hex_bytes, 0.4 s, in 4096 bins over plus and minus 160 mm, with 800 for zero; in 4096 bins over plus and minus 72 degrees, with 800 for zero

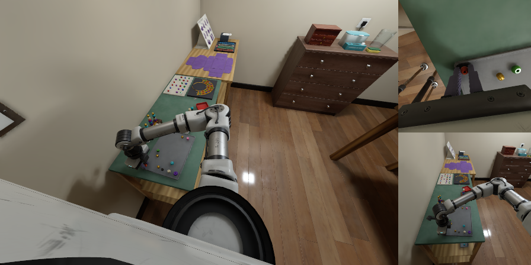R -281 643 293, 0 100 0, 30 0 95, 16. Base. Camera 665, 0 79 62, 100 0 0

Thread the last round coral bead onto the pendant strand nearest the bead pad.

7CD88764A800800800E4C800800800
